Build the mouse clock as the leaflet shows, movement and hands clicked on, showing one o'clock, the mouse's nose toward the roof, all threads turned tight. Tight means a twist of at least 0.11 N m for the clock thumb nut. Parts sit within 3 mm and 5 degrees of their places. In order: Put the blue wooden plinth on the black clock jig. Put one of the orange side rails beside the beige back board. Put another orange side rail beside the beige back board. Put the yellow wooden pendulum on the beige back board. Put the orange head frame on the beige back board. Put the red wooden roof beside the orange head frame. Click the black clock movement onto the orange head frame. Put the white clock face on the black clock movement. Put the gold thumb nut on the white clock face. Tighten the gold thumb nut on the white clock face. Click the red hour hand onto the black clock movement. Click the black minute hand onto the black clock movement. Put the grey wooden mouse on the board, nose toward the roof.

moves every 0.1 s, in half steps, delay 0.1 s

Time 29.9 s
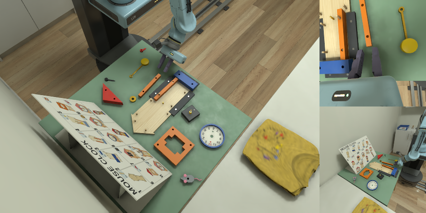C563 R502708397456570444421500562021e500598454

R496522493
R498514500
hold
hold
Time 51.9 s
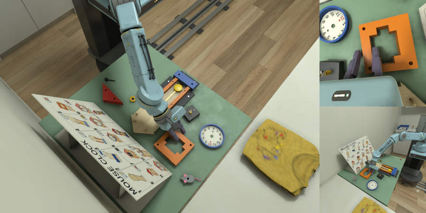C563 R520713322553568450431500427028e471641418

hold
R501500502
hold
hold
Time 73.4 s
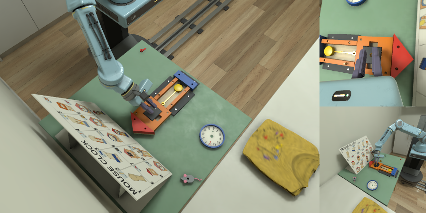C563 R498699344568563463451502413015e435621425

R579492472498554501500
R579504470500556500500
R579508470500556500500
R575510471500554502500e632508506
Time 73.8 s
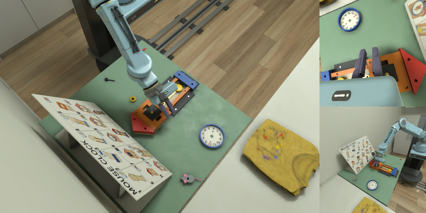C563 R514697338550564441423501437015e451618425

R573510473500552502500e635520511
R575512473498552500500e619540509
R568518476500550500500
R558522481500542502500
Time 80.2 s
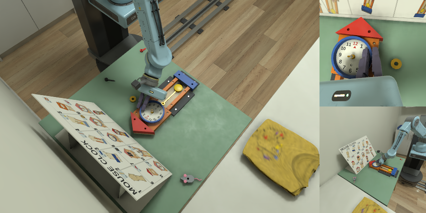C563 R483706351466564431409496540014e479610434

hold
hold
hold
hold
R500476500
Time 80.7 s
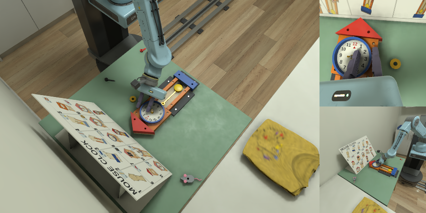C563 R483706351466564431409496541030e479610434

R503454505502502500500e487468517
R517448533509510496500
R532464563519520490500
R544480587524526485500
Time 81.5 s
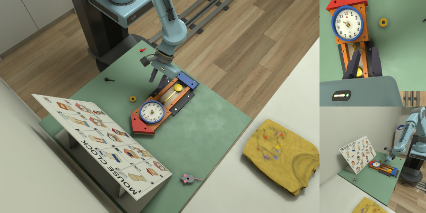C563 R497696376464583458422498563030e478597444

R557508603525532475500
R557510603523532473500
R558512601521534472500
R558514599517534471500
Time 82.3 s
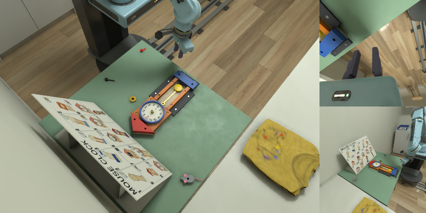C563 R522701419491600496460500592030e476591449

R526526544506514485500
R513516522504508493500
R504506507
R500500500500500498500
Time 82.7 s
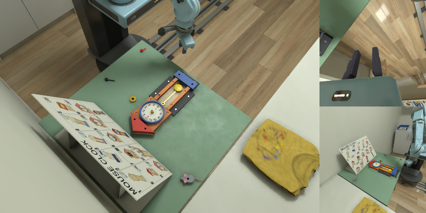C563 R526705427500600500469500595030e476592448

hold
R500500500
hold
B500494500
B500484500
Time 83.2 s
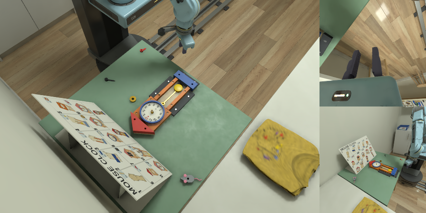C563 R526705427500600500469500595030e476592448

B500473500
B500463500
B500454500
B500446500
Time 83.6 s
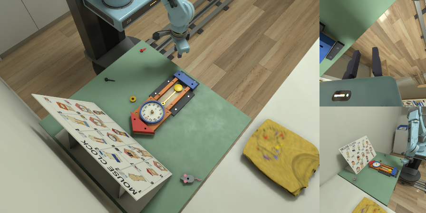C563 R520705419500600500469500595030e469592440

B500441500
B500438500
B500436500
B500437500
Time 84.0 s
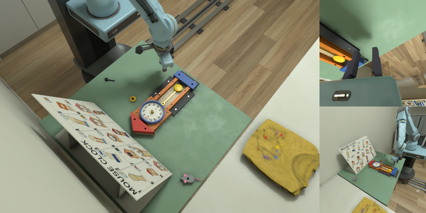C563 R502705400500600500469500595030e452592421

B500439500
B500443500
B500451499
B500458500
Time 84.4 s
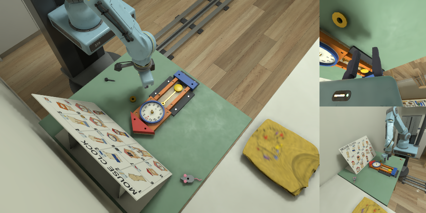C563 R484705380500600501469500595030e434592402

B500467500
B500477500
B500489500
hold
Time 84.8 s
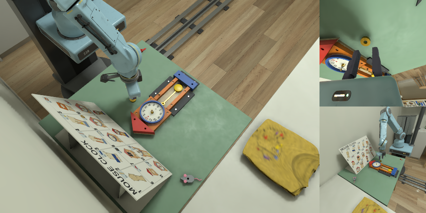C563 R474705369500600501469500595030e424592390

hold
hold
hold
R500502500
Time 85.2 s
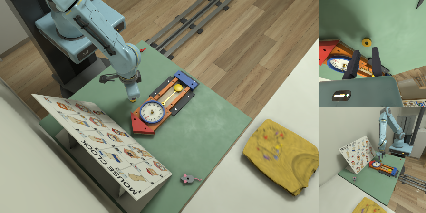C563 R474705369500600500469500595030e424592390

R500510500
R500516498
R500512498
hold
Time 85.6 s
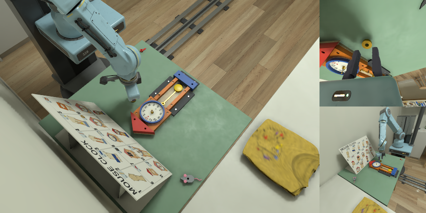C563 R474707369500600500469500595030e424593389

hold
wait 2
R500514502498500500504
R500528502
R502532500
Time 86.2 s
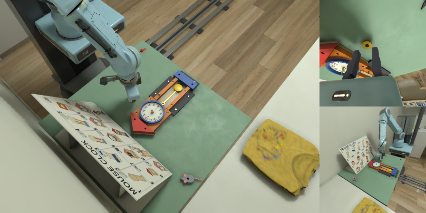C563 R474708369500600500469500595030e425594389

R500528500
R500522500
R500516500
R500508500
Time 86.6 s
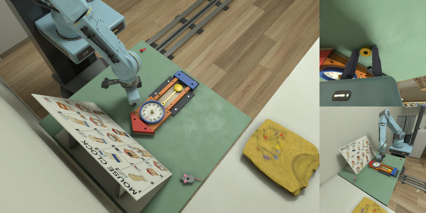C563 R474714369500600500469500595034e428597387

R500508500
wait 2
R500502498500500502466
R501498496
hold
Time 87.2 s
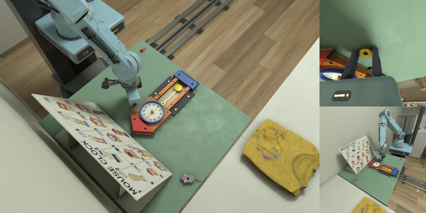C563 R474715369500600500469500595031e428597386

R501498496
hold
hold
hold
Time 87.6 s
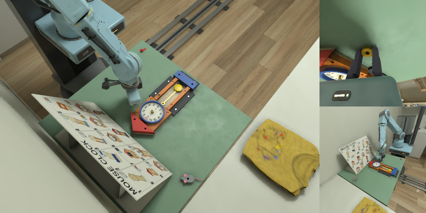C563 R474714368500600499469500595024e428597386

R503470497500494500500
R508442492500482500500
R520436478500456500500
R531450464501434502500
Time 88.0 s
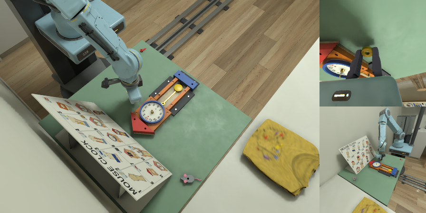C563 R475708367500600499463501593024e426594388

R535460457501424502500
R535468457502420500500
R536480455502420500500
R538486456500420500500e502538467
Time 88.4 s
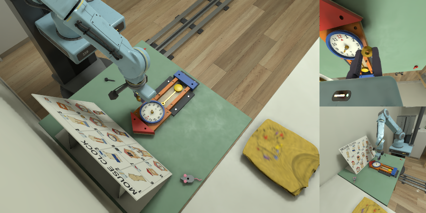C563 R482699359500600500420500560024e423597385

R535492459500422500500
R530498462500428500500
R526510471500446500500
R519518480500462500500
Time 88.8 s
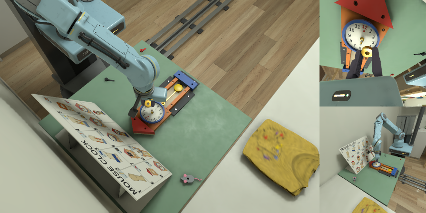C563 R490697350500600500400500508024e424605378

R509514490500482500500
hold
hold
R500500500500500500500
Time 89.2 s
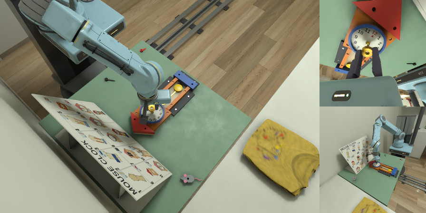C563 R492699347500600500400500490024e426609376

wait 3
R500510500
R500520500
R500524500500500498500
R500520500
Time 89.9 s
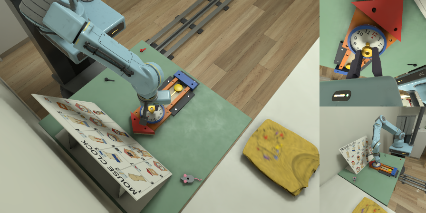C563 R492702347500600500400500490024e426610375

R500518500
R502516500
R500510500
hold
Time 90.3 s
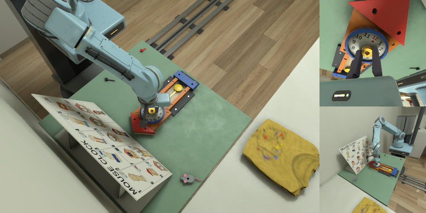C563 R492706347501600500400501490024e426612374

hold
hold
R500502500
R500504500500506500500
R499504504500544500500e527478523
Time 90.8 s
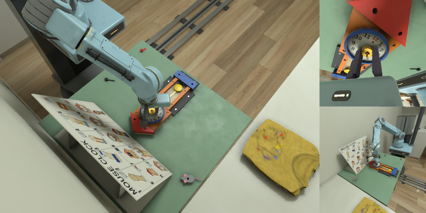C563 R492706347501600500400501491024e426612374

R500504508500584500500e554458548
R501502511500604500500e550464547
R504502509500606500500
R506502510500610500500
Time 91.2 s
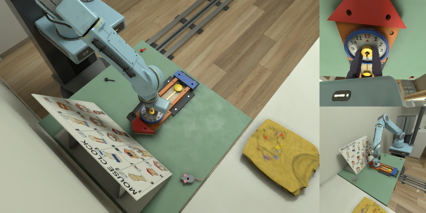C563 R493706349501600500413501549024e434606381

R508502508500612500500
R511502507500612498500
R511502505500614498500
R512502501500618498500
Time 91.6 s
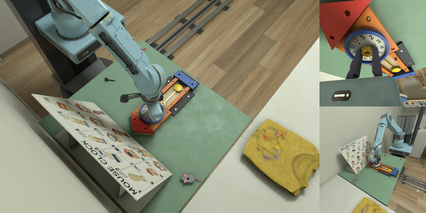C563 R495707350501600500478500598024e441604387

R513502499500618500500
R511502497500616500500
R510502494500616498500
R508502492500618498500
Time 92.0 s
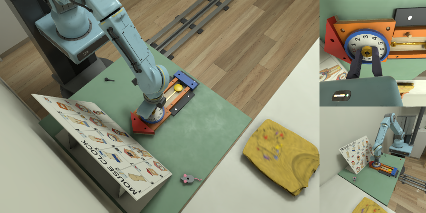C563 R497707350501600500562500579024e449603393

R506502491500616498500
R504502491500618498500
R502502490502616499500
R500502490502618499500
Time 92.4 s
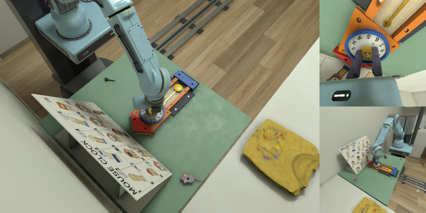C563 R498707347500600499600500503024e457604398

R497502489500618498500
R494502490500618498500
R494502492500616498500
R491502496500614498500
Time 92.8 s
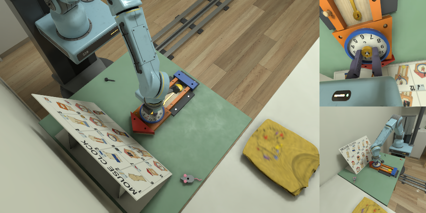C563 R497707345500600499565500424024e464607403

R490502498500616498500
R488502499500618498500
R489502501500618498500
R488504505500618498500e527512525
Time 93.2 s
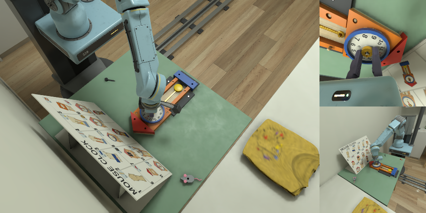C563 R495707344500600500485500401024e470610408

R490504508500618498500
R491504510502616499500
R493504513502616500500
R496504509502588500500
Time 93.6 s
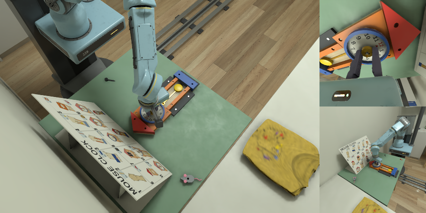C563 R493707346501600499414500449024e477613414

R499504506500544500500
R500502502500510500500
hold
hold
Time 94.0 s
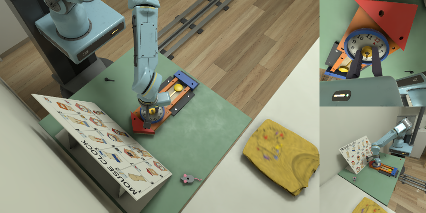C563 R492707346501600499403501478024e481616418

R496500499502498500510
R492498498500492500509
R494498492500452500500
R503498488500410500500
R508498483500390500500
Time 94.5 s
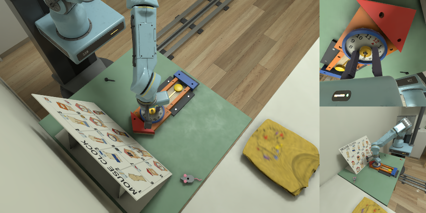C563 R491707345501600500411500455033e477613414

R511498488498386500500
R513498491498388500500
R516500496500386500500
R517500498500386500500
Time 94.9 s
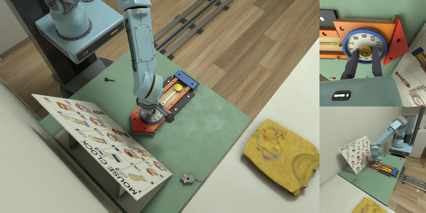C563 R494706343501600499464500407033e472610409

R516500500500390500500
R516498504498388501500
R515500508498388501500
R512500511500390500500
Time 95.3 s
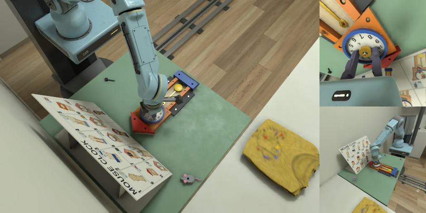C563 R497706343501600499547499412033e466608404

R509500513500390500500
R505498514500388502500
R504500516500388502500
R500502516500388500500
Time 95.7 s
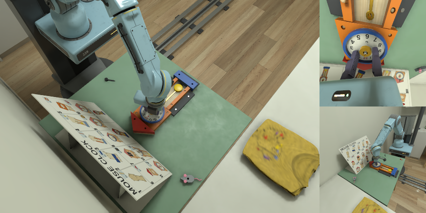C563 R499706346501600500597499477033e460606400

R496500517500386500500
R492500515498390501500
R491500512498390501500e463492476
R487500509500390502500
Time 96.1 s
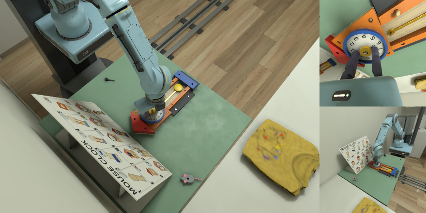C563 R499706350501600499581500558033e453603396

R484500506500388500500
R484500504500388500500
R484500500500388502500
R484502498500388502500
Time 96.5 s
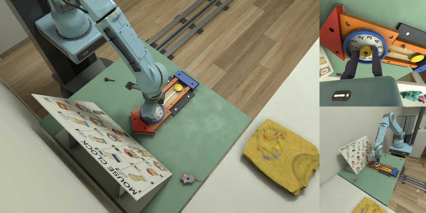C563 R496706351501600500511500599033e445602390

R485502494500390502500
R485500492500390502500
R488500489500394500500
R491500487500392500500
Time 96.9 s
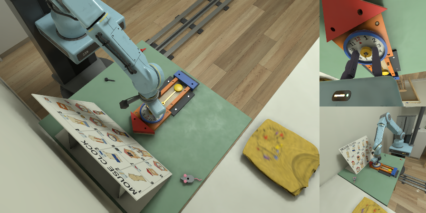C563 R492706350500600499434501575033e437604385

R493500486500396502500
R498500485500396502500
R500502484501398502500e466532463
R502502484501396502500e449552446
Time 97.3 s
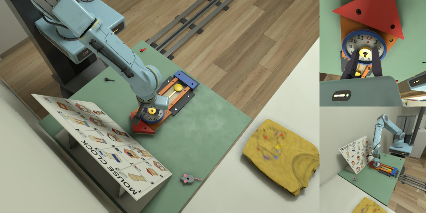C563 R491706348501600499400501506033e432607380

R506502485500394502500e443570441
R507500487500414500500e456564454
R504498493500458500500e479532478
R500500498500488500500e494510492
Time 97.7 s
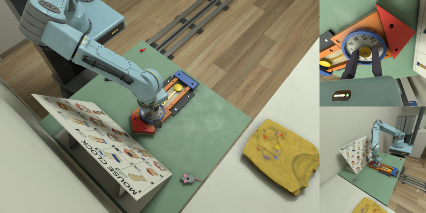C563 R492706345501600500422500437033e421619369

hold
hold
hold
hold
R501500502
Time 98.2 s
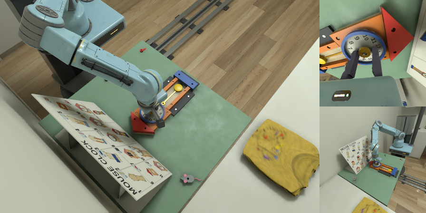C563 R492706344501600500426500433033e420621368

hold
hold
hold
R505500505500500500467
R508500510
